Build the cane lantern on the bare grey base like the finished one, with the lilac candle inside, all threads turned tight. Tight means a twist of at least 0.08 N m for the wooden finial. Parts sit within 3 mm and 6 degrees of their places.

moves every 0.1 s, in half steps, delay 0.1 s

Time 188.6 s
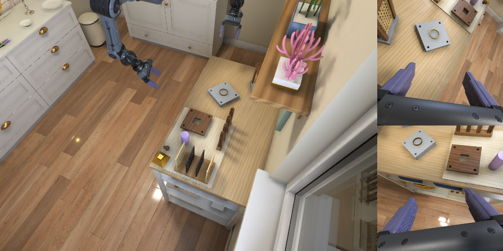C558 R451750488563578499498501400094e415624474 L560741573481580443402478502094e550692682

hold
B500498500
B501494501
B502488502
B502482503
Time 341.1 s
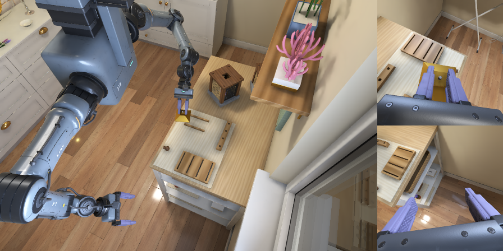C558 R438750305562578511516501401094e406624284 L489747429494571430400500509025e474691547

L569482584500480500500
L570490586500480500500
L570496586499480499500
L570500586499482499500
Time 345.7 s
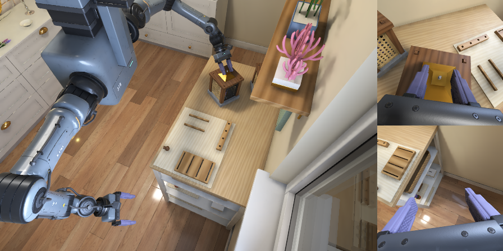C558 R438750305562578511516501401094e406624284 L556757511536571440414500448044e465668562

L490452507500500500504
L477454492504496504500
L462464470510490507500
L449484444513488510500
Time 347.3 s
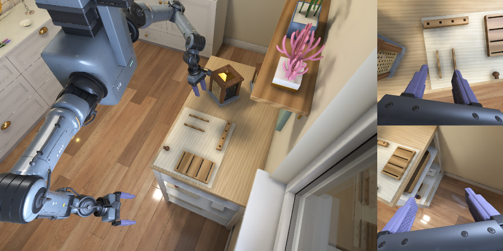C558 R438750305562578511516501401094e406624284 L511750463524595479436499424048e479682549

L449510441510488512500e606466405
L450516445510490515500e596460398
L444526437510488515500e584470381
L437536430512486517500e572480368
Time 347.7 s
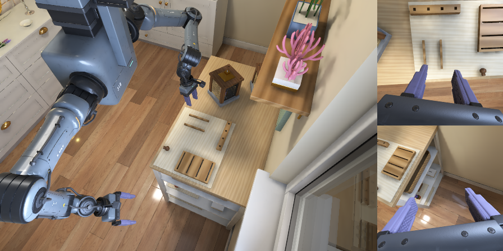C558 R438750305562578511516501401094e406624284 L499752448517598487442500419048e501678527

L436544428512486519500e554484364
L437552433512484519500e537488370
L442562437510484518500e523492379
L444570439508486518500e509496388
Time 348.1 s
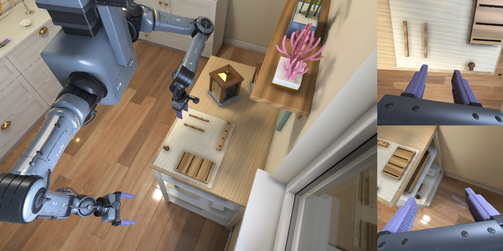C558 R439750305562577511516501401094e406624284 L486762433505600498451500413048e513674498

L450574442506488517500e496514405
L452576443506488517500e481542424
L449578446506486520500
L450576448505486518500
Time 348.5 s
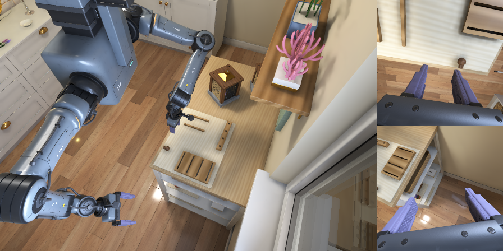C558 R438750305562578511516501401094e406624284 L474778420492600504460500408048e512678476

L456572448505488515500e458566452
L459566453505490515500e456560456
L468550464503490511500
L481532477502494507500
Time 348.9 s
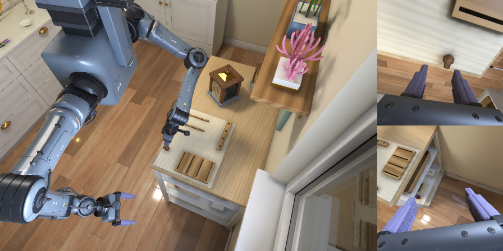C558 R438750305562578511516501401094e406624284 L464794409478597507469500405048e503692465

L491516489
hold
hold
L501502501
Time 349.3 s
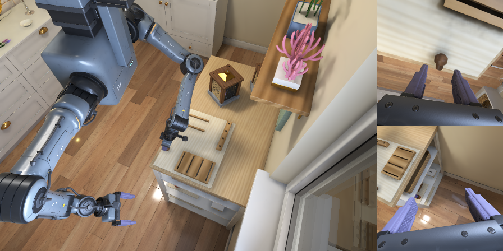C558 R438750305562578511516501401094e406624284 L461799406475596508472500404048e500696461

L499514501
L499528501499498499500
L499538501
L499542501
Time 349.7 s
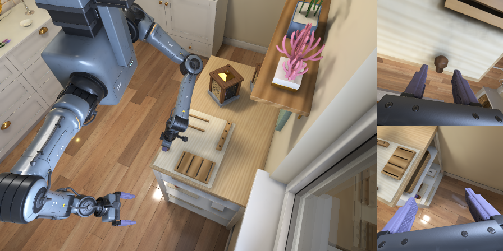C558 R438750305562578511516501401094e406624284 L461802406475597507472500404048e499697461

L497536500
L497526500
L501514501
hold
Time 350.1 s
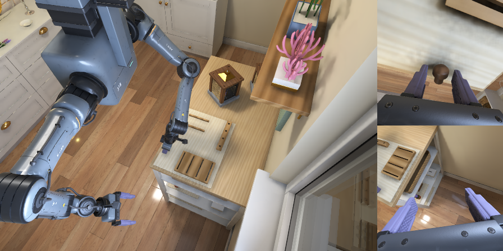C558 R438750305562578511516501401094e406624284 L461809407475597507473500404048e496701460

hold
L500500500500500500460
L500500500500500500460
L500498500500500500460
hold
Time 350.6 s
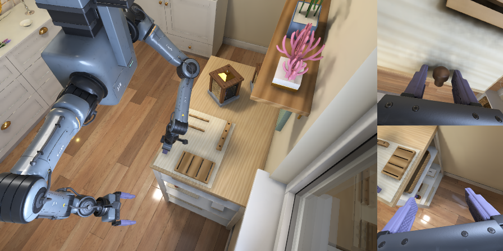C558 R438750305562578511516501401094e406624284 L461810407475597507472500404045e495701460

L500500500500500500462
hold
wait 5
L500486500
L500468500
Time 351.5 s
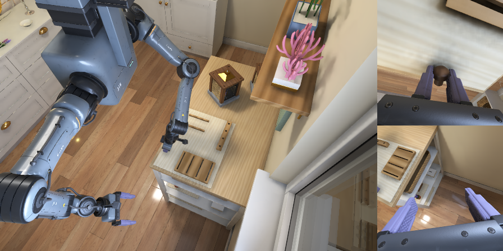C558 R438750305562578511516501401094e406624284 L461810407475597507473500404028e495701460

L509446508498502493500
L517428516497504486500
L532418533494506478500
L544414544492506473500
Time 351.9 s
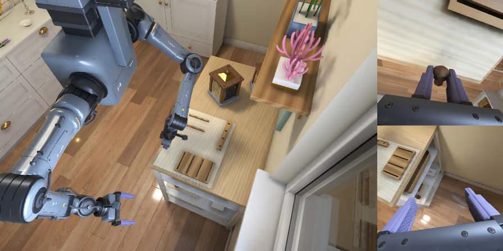C558 R438750305562578511516501401094e406624284 L463799408481598505471500404028e501695464

L548412551492506471500
L548412551492508471500e538436544
L550412549489508471500e535426539
L551412551489508471500e533410529
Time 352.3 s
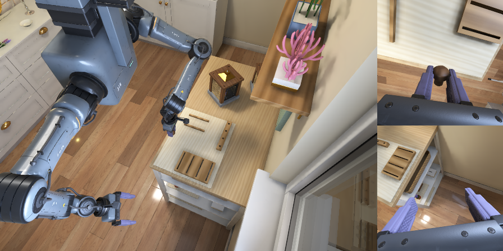C558 R438750305562577511516501401094e406624284 L472779419502600499466500406028e510683475

L551414554491508469500e529414530
L553416555489508471500e516432548
L554422559489508471500e511448568
L561430563488508469500e501452586
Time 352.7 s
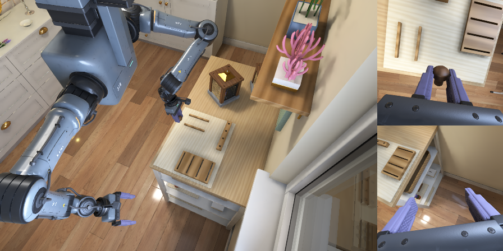C558 R438750305562577511516501401094e406624284 L484760430524596489460499408028e517665484

L560446562488506472500e492462605
L556460561488506475500e473472637
L544470550489506479500e459484643
L526484530495504487500e463498600
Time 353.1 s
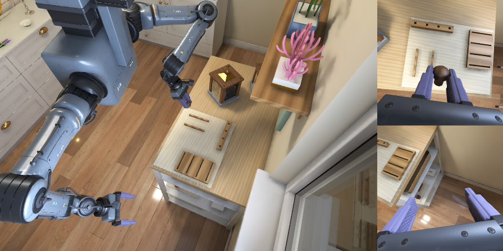C558 R438750305562578511516501401094e406624284 L497747443543588478455500411028e515656508

L512494514497502494500e472502562
L510496507497500497500e477502545
L509498511497500497500e473502546
L506498508497502497500e470502549
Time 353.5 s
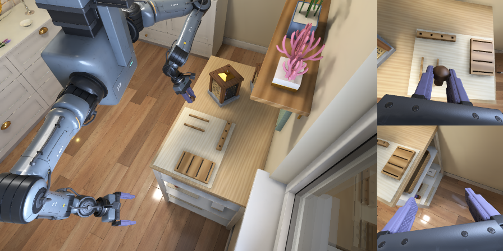C558 R438750305562578511516501401094e406624284 L501745448548584475454500411028e508656525

L507498507498502496500e470510546
L510496510498500496500e466510548
L506496500494500497500e456522552
L497496486492502500500e441558557
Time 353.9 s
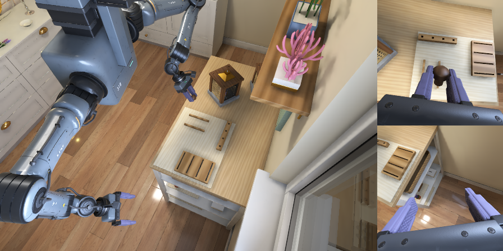C558 R438750305562578511516501401094e406624284 L503744450550582473453500412028e502657535

L498496487493504499500e421576563
L512494511497502494500e404562567
L522494532503498491500e408540562
L518496528503500494500e429524543
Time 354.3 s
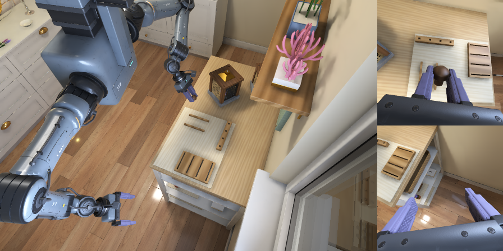C558 R438750305562578511516501401094e406624284 L503744450551581470452497412028e486670548

L512496514498502496500e447512527
L510496510498502496500e457510523
L515496517498500493500e454500525
L528496532494502489500e442476539
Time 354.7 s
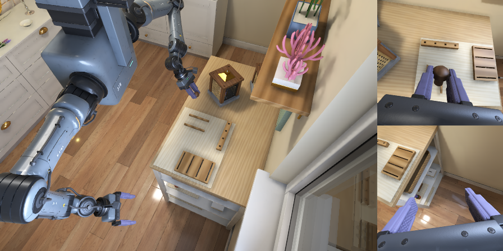C558 R438750305562578511516501401094e406624284 L507743454554579470452499412028e474674556

L541494547492504485500e445456541
L550492558490506482500e453446533
L560494565487506479500
L567498577485506475500
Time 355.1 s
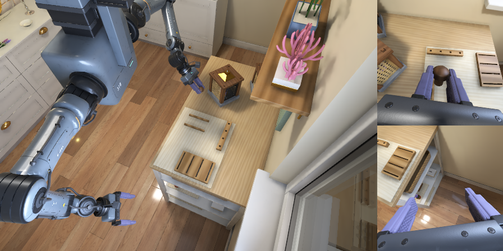C558 R438750305562578511516501401094e406624284 L515742463560572464449500414028e462666564

L572502584485506472500
L572504584485508472500
L570506583484508474500
L569508581482508475500
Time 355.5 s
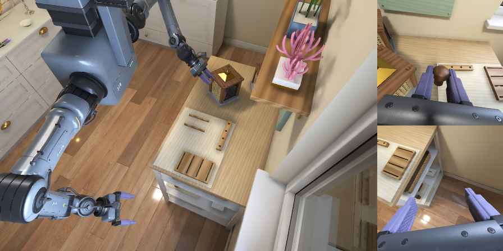C558 R438750305562578511516501401094e406624284 L530743481570554454445500417028e457657567

L569512581482506475500
L567514580482506475500
L565516577481506477500
L560516573482506478500
